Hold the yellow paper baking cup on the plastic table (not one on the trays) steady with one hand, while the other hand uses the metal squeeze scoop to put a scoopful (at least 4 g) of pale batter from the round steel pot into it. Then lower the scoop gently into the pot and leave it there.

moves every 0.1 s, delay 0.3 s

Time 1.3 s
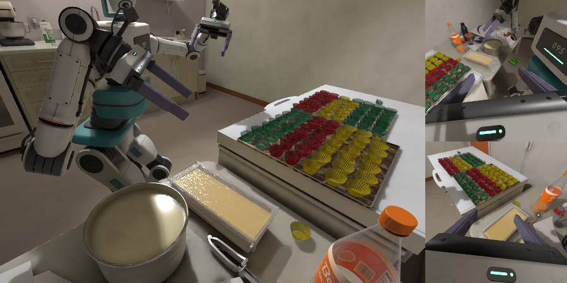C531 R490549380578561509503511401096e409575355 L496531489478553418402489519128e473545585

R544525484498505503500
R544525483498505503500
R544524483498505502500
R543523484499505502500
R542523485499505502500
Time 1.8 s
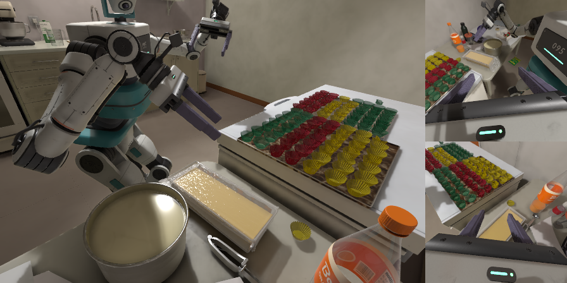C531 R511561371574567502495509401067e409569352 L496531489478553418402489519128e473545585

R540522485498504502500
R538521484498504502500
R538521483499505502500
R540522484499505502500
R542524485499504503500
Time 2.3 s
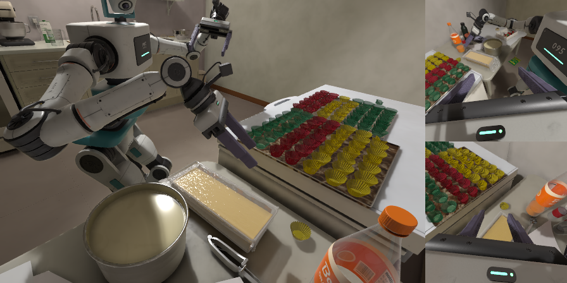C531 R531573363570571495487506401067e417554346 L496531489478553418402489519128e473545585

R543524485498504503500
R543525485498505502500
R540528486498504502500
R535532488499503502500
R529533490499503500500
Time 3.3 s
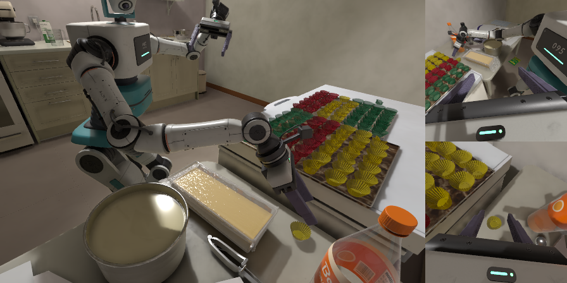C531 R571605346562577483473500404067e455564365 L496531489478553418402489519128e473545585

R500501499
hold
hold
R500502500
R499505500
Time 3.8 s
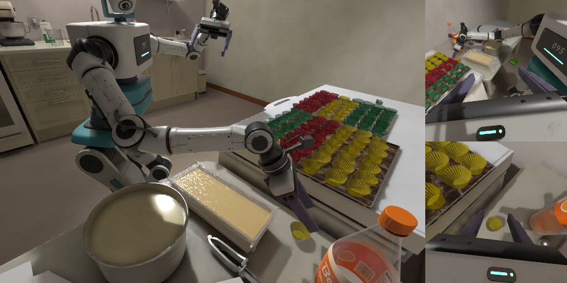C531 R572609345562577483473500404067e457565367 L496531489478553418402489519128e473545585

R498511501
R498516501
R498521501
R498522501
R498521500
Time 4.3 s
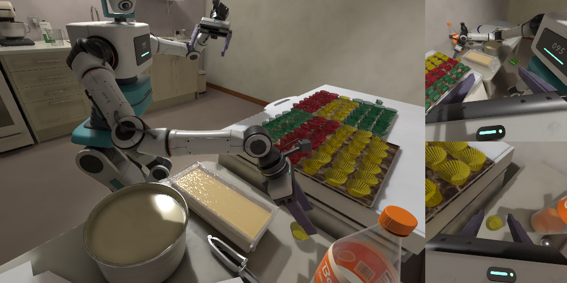C531 R572611345562577483473500404067e456566367 L496531489478553418402489519128e473545585

R499518500
R500512500
R500507500
R500504500
hold
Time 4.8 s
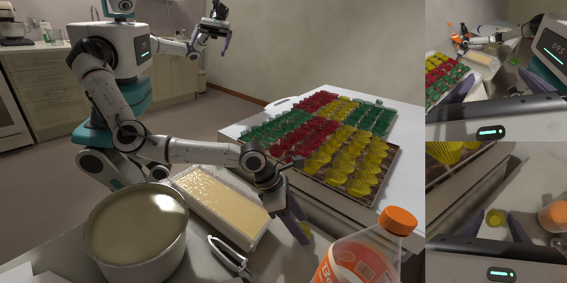C531 R571623346562577483473500404067e455569369 L496531489478553418402489519128e473545585

hold
R500500500500500500497
R500500500500500500496
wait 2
R500500500500500500497
hold
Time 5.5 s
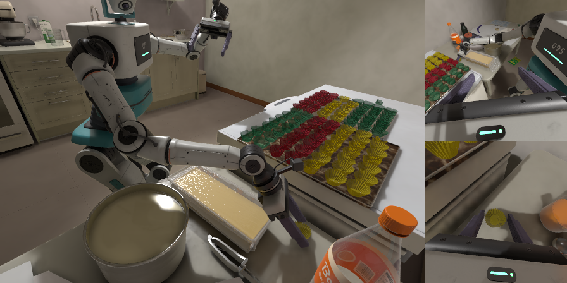C531 R571624345562577483473500404067e455570370 L496531489478553418402489519128e473545585

R500500500500500500497
hold
hold
hold
hold
hold
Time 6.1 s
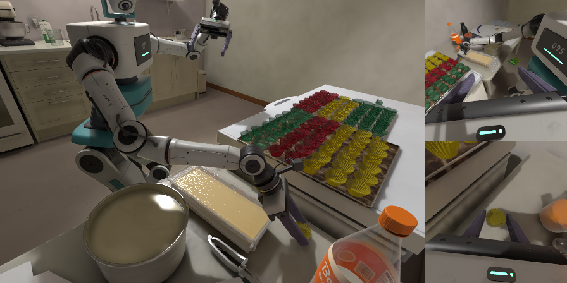C531 R571624345562577483473500404058e455570370 L496531489478553418402489519128e473545585

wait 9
R500498500
R500495500
R500489501
R500483502
R500474503
R499468504
R496466508500499500500 L500503498500499500500
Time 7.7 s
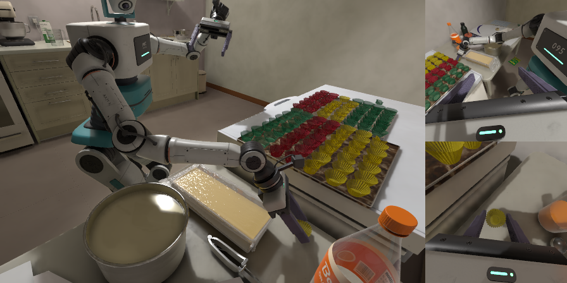C531 R571621346562577483473500404057e455569369 L496531489478553418402489519128e473545585

R492469511500497500500 L499507495500498500497
R487477517500492500500e488499490 L499513491500497499500
R481485523500488500500 L499519488500496499500
R475494528500485500500 L498524485500495499496
R471499532500483500500 L498526483500495499500
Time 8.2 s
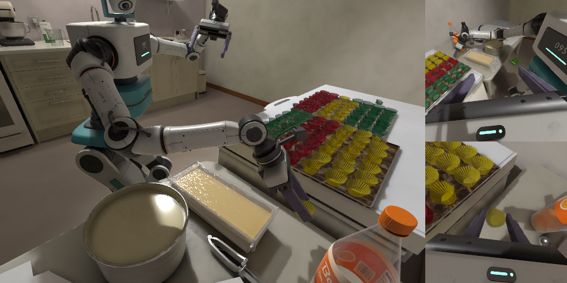C531 R569604350563576485477500403057e453565365 L496533488480553418402489517128e473546586

R469501534501482501500 L498527482501494499497
R468502534501482501500 L498527482501494499500
R468502533501482500500 L497527482500494499497
R468502534501482500500 L498527482500494499500
R468501534500481501500 L498527483500494499497
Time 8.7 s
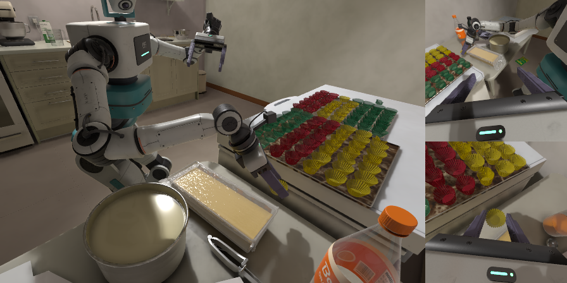C531 R554602368564577504506500400057e439566357 L495547479489554417401491507121e470553587

R468501533500481501500 L498527483500494499500
R468501533501482500500 L498527482500494499497
R467502533501482500500 L498527482500494499500
R467502533501482501500 L498527482500494499497
R467501533500482501500 L498527483500494499500
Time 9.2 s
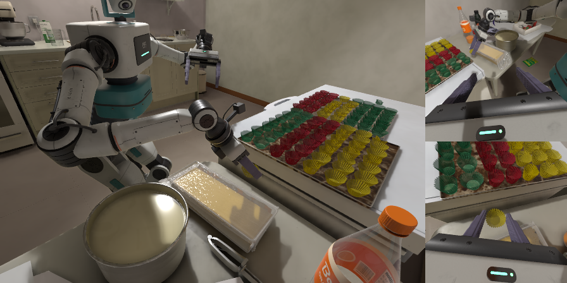C531 R537602387559577525540499408057e427561350 L493562469500554416400493495112e467560586

R467501533500482500500e491495496 L498527483501494499497
R467501532501482500500e492496497 L497527483501494498500
R468503530501482501500e494498498 L498527482500494498497
R469505529500484501500e496499499 L498527482500494499500
R474511524500487500500e496504501 L498527483501494499497
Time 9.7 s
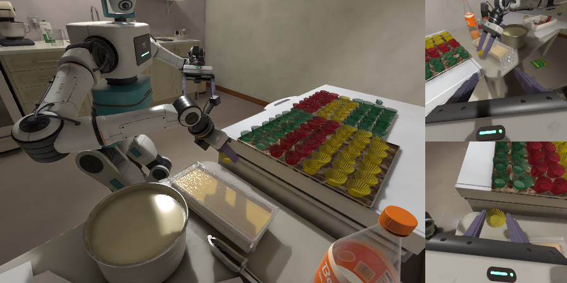C531 R519603406547577543568499427057e419556347 L492577459511555417401495484106e466568582

R480518517500491500500e496507502 L498527483500494499500
R487525512501495501500 L498527483500494499497
R492530507 L498527483500494499500
R494530503500499500500 L498527483501494499497
R496525502 L498527483501494499500
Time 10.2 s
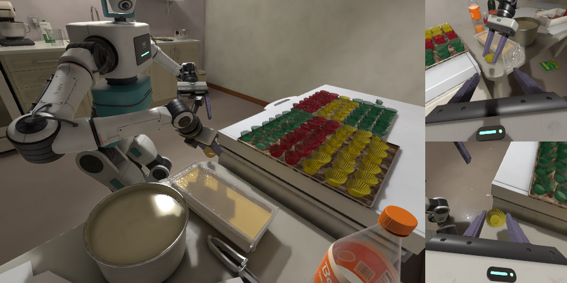C531 R506609419535577553584500445057e416557347 L490592449521555419404497473097e463579574

R497519502 L498524485500494499497
R499514500 L498521487500495499500
R499509500 L499515491500497499497
R500505500 L500509494500498499500
L500504497500499500497
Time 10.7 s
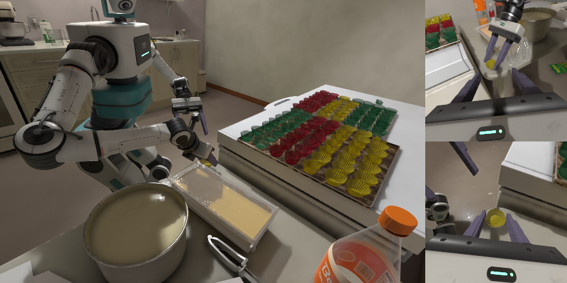C531 R503623421535577554584500446057e415563349 L488607440531555422407499463091e455591564

hold
L500500501500500500497
hold
L500500500500500500497
hold
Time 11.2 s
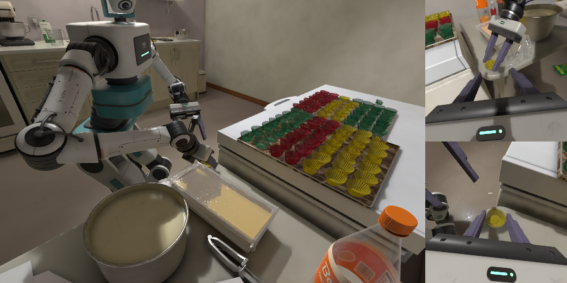C531 R503624421535576554584500446057e414564349 L488610438533554423408500460082e452594561

L500500500500500500497
hold
L500501500500500500497
hold
R500501500500500500511 L500500500501500500496
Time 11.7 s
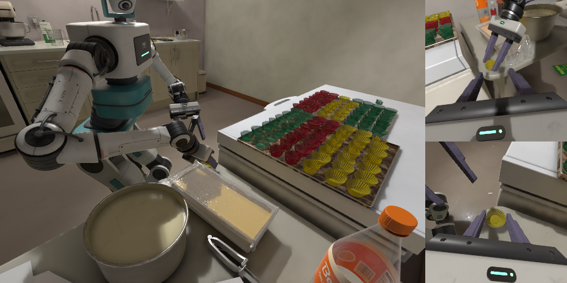C531 R503624421535577554584500446057e414564349 L488610438533554423408500460076e452594561

hold
L500500500500500500500
hold
hold
R500497500
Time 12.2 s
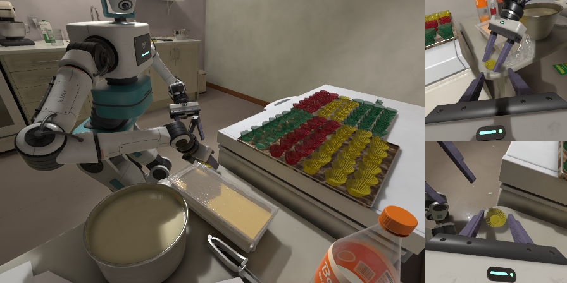C531 R503625421535577554584500446068e414564349 L488610438533555423408500460069e452594560

R500494500
R500488500500501500500
R501480500500502500500 L501500499
R501471498500505500500 L504502496
R502462497500509500500 L507503492
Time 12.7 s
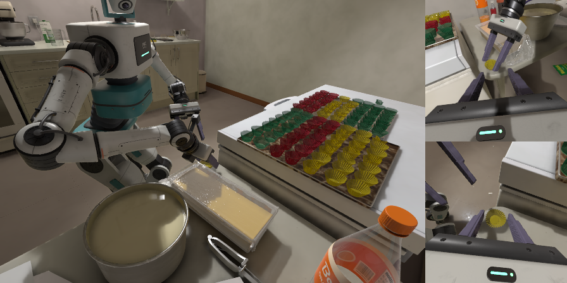C531 R503623421535577554584500446068e414563349 L488610438533555423408500460069e452594561

R503461493500512501500 L510505488
R505464487500515501495 L514507485
R506473481500516502500e495469493 L516509482
R506484475501517504495e490492498 L516509481
R507494469501518505500e487510501 L516509481
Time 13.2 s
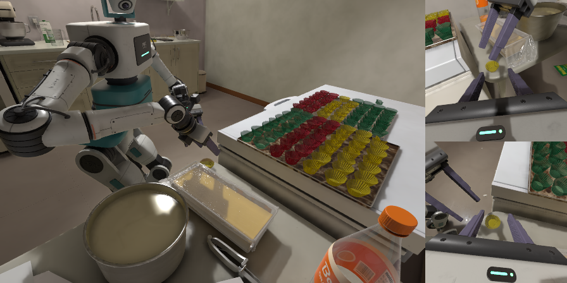C531 R505605418542577548574500433068e414551345 L492612434533555423408500460069e454594557

R508499465500518505495e488515502 L514509483
R509500463500518504495e491514503 L511510486
R508501463500517505500e493507501 L508509488
R507501464500517505495 L506509489
R507501464500518505500 L506509489
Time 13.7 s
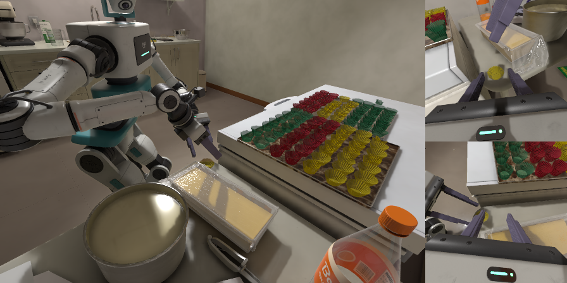C531 R508599402550580533548506413063e409548344 L500617423533555423408500460069e457593547

R507501464500518505495 L505509491
R507501464500518505500 L504507491
R507500464499517505495 L503506494
R507501464499517505500 L502504496
R506501464500518505495 L501502498
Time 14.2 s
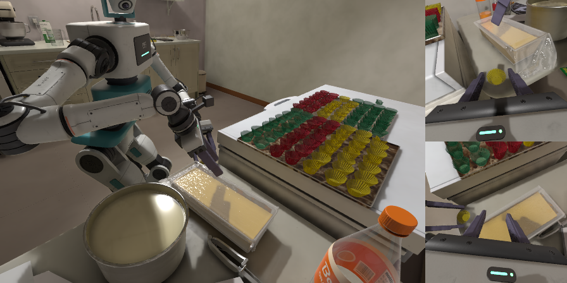C531 R510599384550584519519511402058e407550344 L502622417533555423408500460069e458593541

R506501464500518505500
R506501464500518505495
R506501464500517505495
R505501464500517505495
R505500464500518505495e518452501
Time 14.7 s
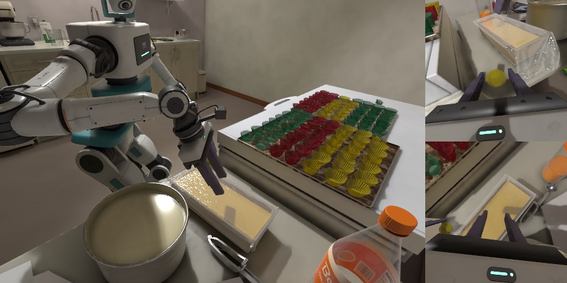C531 R513600362544590502481511402048e410544343 L503624415533555423408500460069e458593539

R505499464500518505500e519455504
R505501465500517505500e522464507
R505501467500516505500e522474508
R505500471499515504500e520481508
R504500478499511503500e517487507
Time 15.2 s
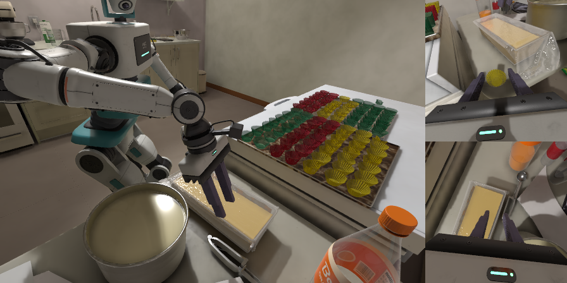C531 R515600342533594490449509415040e418523343 L503624415533555423408500460069e458593539

R502500486500507502500
R501500492500504501500
hold
hold
L500500500500500500497
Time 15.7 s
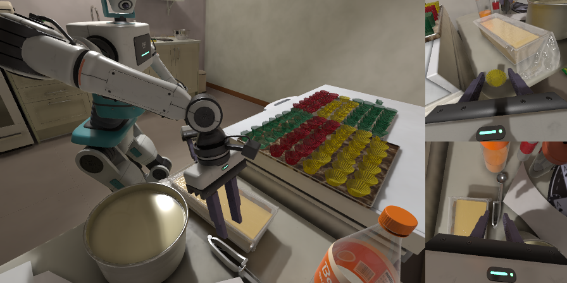C531 R517601329525596484431506428040e428514346 L503624415533555423408500460069e458593539

R500503500 L501501500500500500496
R499507499
R499514499501499500500 L501501499500500500497
R499520499 L500502499
R500524499501500500500 L500502499500500500497
R500526499501500500500 L500502499
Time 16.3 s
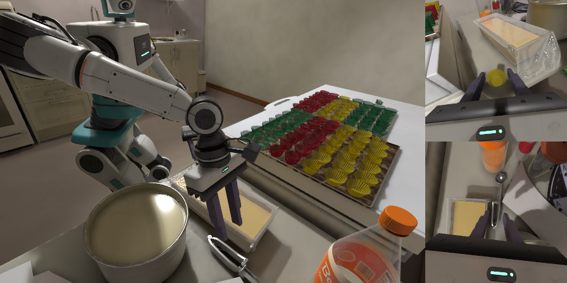C531 R517602329524596483431505428040e429514346 L504624415533555423408500460065e458593539

R500527500501499500500 L501501500500500500497
R501526501
R502523501
R502519501
R501515501
